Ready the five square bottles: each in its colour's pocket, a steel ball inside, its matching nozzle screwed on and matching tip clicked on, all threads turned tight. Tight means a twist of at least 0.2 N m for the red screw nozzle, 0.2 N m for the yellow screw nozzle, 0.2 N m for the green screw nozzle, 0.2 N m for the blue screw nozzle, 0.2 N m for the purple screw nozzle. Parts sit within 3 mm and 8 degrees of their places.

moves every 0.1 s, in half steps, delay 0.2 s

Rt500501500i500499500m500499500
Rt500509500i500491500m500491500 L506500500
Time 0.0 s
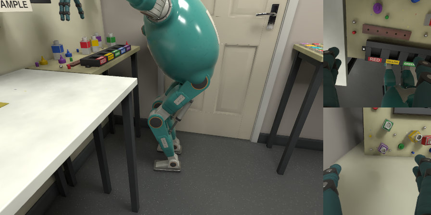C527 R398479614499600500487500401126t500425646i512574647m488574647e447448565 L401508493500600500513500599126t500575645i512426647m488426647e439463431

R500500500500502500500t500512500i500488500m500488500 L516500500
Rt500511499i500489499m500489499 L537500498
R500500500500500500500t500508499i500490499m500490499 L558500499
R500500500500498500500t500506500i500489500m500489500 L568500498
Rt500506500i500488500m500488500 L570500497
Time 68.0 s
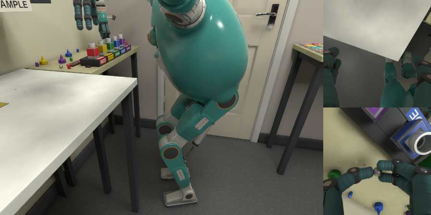C527 R414541560499600500554501416005t500486629i512508631m488509631e474473603 L447508407500600500491500600126t500575645i512426647m488426647e487463345

R537476417499478498500
R532488427500480500500
R525500441500484500500
R517512464
R508522483498496499500
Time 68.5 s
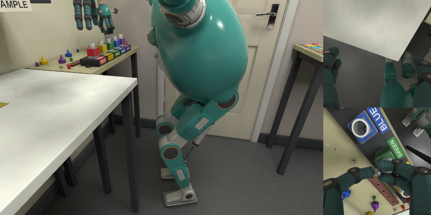C527 R424532538500600501570501429005t500486629i512508630m488509631e466468598 L447508406500600500491500600126t500575645i512426647m488426647e487463345

R503516495t500503499m500497499
Rt500503498
R500500500
hold
Rt500502499i500498499m500498499
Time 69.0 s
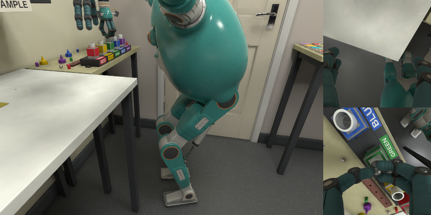C527 R426535532500600500573500432004t500487629i512507630m488508630e463468596 L447508407500600500491500600126t500575645i512426647m488426647e487463345

Rt500501500i500499500m500499500
R501502502t500499500i500501500m500501500
Rt500498500i500502500m500502500
Rt500497500i500504500m500503500
Rt500496500i500505500m500505500
R498498501t500490501i500513500m500512500
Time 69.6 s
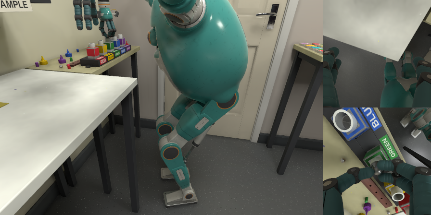C527 R427536533500600500573500432006t500486629i512508630m488509631e463468597 L447508407500600500491500600126t500575645i512426647m488426647e487463345

R497488503500504500500t500493500i500511500
R491480506500508500500
R474482518500520500500
R454494529500536500500
R438512540500548500500
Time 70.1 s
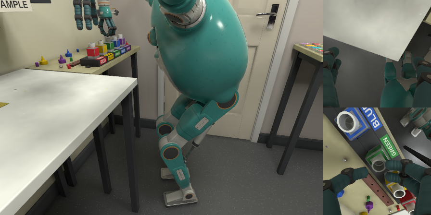C527 R426533533500600500571500430027t500477630i512521630m488521631e464468597 L447508407500600500491500600126t500575645i512426647m488426647e487463345

R429530544501554502500
R429552544502552501500e481506491
R438570538500546500500
R457574526501532502500
R479572514501518502500
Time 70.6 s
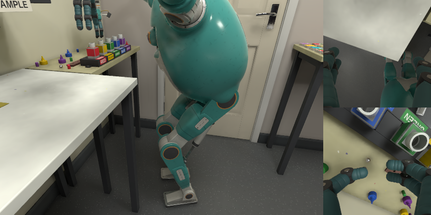C527 R409539544501600500535500406029t500477630i512522630m488522631e461470596 L447508407500600500491500600126t500575645i512426647m488426647e487463345

R491554505501508502500
R498532501
R502514499
hold
R500500500
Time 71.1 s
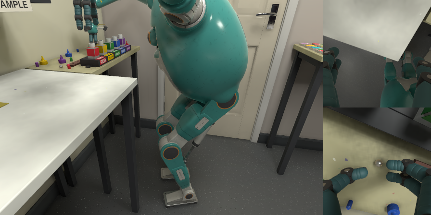C527 R403555548500600500518500402029t500477630i512522630m488522631e456474594 L447508407500600500491500600126t500575645i512426647m488426647e487463345

hold
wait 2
R501514498t500507500i500495500m500495500
R501526498
R502528499i500495500m500495500
R500524500t500503500i500495500m500495500
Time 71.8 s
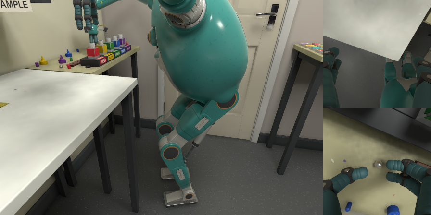C527 R403556548500600500519500402028t500477630i512522630m488522631e456474594 L447508407500600500491500600126t500575645i512426647m488426647e487463345

R500514500i500495500m500495500
Rt500502500i500495500m500495500
Rt500503500i500495500m500495500
Rt500504500i500495501m500495500
Ri500495500m500494499
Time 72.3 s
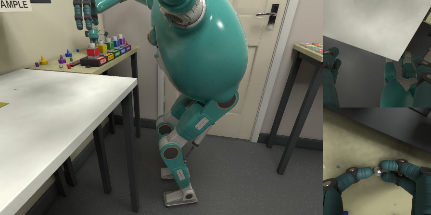C527 R403562548500600500519500402012t500484630i512513630m488513631e455476593 L447508407500600500491500600126t500575645i512426647m488426647e487463345

R500498500t500499500i500495500m500500499
R500494500t500501498i500499498m500498498
R500488500t500504497i500499498m500497498
R501482496t500505497
R506476490500498500500i500498499
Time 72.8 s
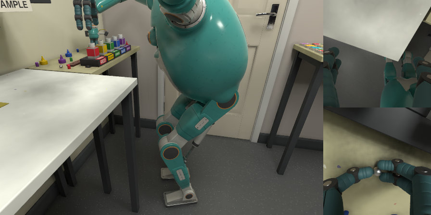C527 R403561548500600500519501402007t500485630i512508631m488510631e455476594 L447508407500600500491500600126t500575645i512426647m488426647e487463345

R513460474500492500500e503480495
R521442457500488500500
R530430442500486500500
R534428435499484498500
R535428432499482498500t500504498i500497498m500496498
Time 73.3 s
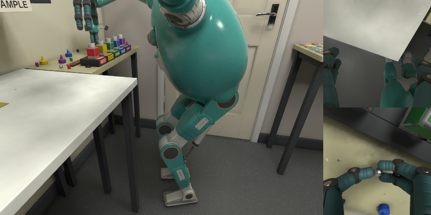C527 R406552542500600500524500403006t500487629i512509630m488510631e456472593 L447508407500600500491500600126t500575645i512426647m488426647e487464345

R537430430500482500500
R537442430500482500500
R535460432500482500500i500497499e478472465
R531490440499484498500t500505498m500496498e476478465
R526514451499486498500
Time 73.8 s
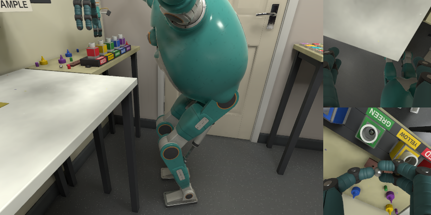C527 R415534525499600500538500407006t500487629i512509630m488510630e453465587 L447508407500600500491500600126t500575645i512426647m488426647e487463345

R517526471i500496498m500495498
R506524486500496500500
R503514495
R502506499498500501500
hold
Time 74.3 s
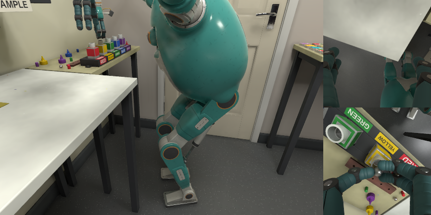C527 R422535512500600501549501413005t500487629i512509630m488510631e447463580 L447508407500600500491500600126t500575645i512426647m488426647e487463345

hold
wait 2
R498500501t500502499i500498499m500498499
R499502502t500500499i500499500m500499500
Rt500498500i500502500m500501500
Rt500497500i500503500m500503500
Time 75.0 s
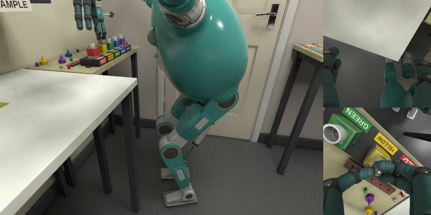C527 R422536512500600500549500413005t500487629i512509630m488510631e447463581 L447508407500600500491500600126t500575645i512426647m488426647e487463345

Rt500497500i500504500m500504500
Rt500493500i500510500m500510500
R500494500t500493500i500511500m500510500
R497490497
R488486487500502500500
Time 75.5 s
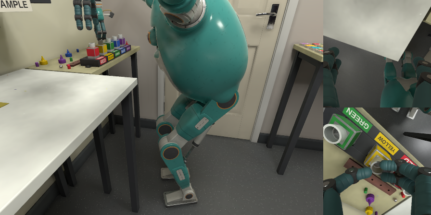C527 R422536512500600500549500413015t500482630i512514630m488515631e447463581 L447508407500600500491500600126t500575645i512426647m488426647e487463345

R477484475500504500500
R460488459500506500500
R448496446500508500500
R441506437500510500500
R439516436500510500500
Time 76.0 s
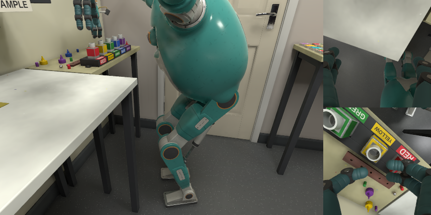C527 R416532507500600500547500412028t500477630i512522630m488522631e443462575 L447508407500600500491500600126t500575645i512426647m488426647e487463345

R439532438498510501500
R439548438499510502500e462524430
R439558438499510502500e462532423
R439562436498508501500e466538420
R442562439498508501500e470544421
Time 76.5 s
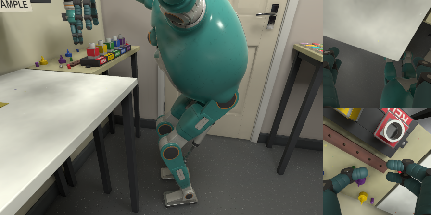C527 R400539490500600500538499407029t500477630i512522630m488522631e431466556 L447508407500600500491500600126t500575645i512426647m488426647e487463345

R448556446501508502500
R462542461499506502500
R477524475499504502500
R489510489
hold
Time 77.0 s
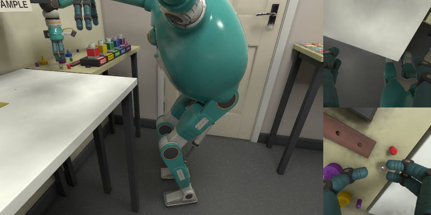C527 R385554475501600499531499405029t500477630i512522630m488522631e424477536 L447508406500600500491500600126t500575645i512426647m488426647e487463345

hold
hold
hold
R502514499t500506500i500496500m500495500
R501526498t500507500i500495500
R501530498i500495500m500494500
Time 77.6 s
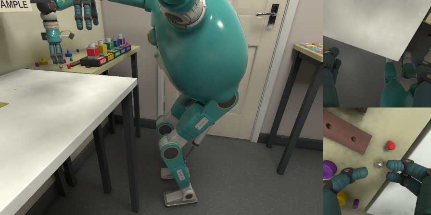C527 R383556473500600499530499405029t500477630i512522630m488522631e424479534 L447508407500600500491500600126t500575645i512426647m488426647e487463345

R499524498t500503500i500495500m500494500
R502514499t500502500i500495500m500494499
Rt500502500i500495500m500494499
Rt500503500i500495500m500495500
Rt500504500i500495500m500495500
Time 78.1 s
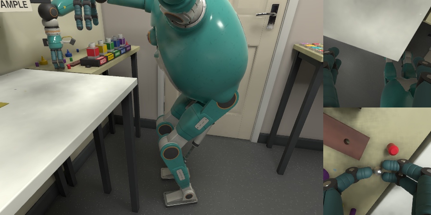C527 R384562473500600499530499405015t500484630i512516630m488515631e423482533 L447508407500600500491500600126t500575645i512426647m488426647e487463345

Rt500499500i500495500m500501500
Ri500495500m500501499
R498496501i500495500
R498488501t500503498i500500499m500497499
R500482500t500506497i500500498m500496498
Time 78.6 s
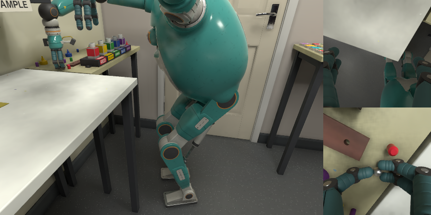C527 R384562473500600499530499405009t500484630i512508631m488511631e423482533 L447508407500600500491500600126t500575645i512426647m488426647e487463345

R502480499t500505498i500501499m500497499
R502468499500498500500i500499499
R505454503500494500500i500498499m500497499
R520444513500476500500
R539442522500452500500t500503499m500496499
